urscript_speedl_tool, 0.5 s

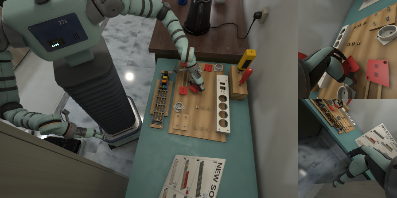R -321 710 225, 0 100 0, 99 0 -10, 81, tips 13 -10 103, 18 89 104, 3 90 105. L 189 774 511, -1 100 -1, -66 0 75, 30, tips 13 -10 92, 13 -68 93, 5 -38 54. Base. Camera 819, -8 86 50, 100 9 0

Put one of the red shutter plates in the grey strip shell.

speedl(in_tool([0.000, -0.001, 0.000, 0.00, 0.00, 0.00]), a=5) # right
rq_move(0) # right
set_thumb([0.000, 0.000, 0.000]) # right
set_index([0.000, 0.000, 0.000]) # right
set_middle([0.000, 0.000, 0.000]) # right
speedl(in_tool([0.162, 0.133, -0.006, 0.03, 0.10, -0.73]), a=5) # left
rq_move(173) # left
set_thumb([0.000, 0.000, 0.000]) # left
set_index([0.000, 0.000, 0.000]) # left
set_middle([0.000, 0.000, 0.000]) # left
set_base([0.000, 0.000, 0.000])
